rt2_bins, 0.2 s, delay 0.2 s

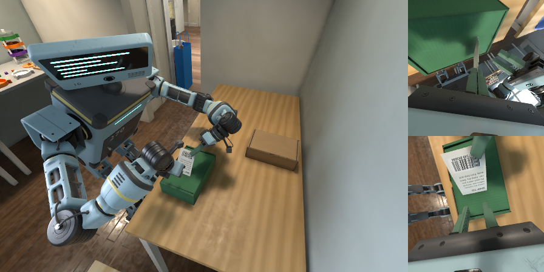R 472 -103 150, -2 41 -91, 100 2 -1, 30. L 497 4 173, -57 -51 -64, 1 -79 62, 0. Base. Camera 778 -484 780, -32 67 -67, 90 43 1

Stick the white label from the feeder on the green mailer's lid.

0 128 128 128 128 128 128 185 128 141 107 128 128 128 255 128 128 128
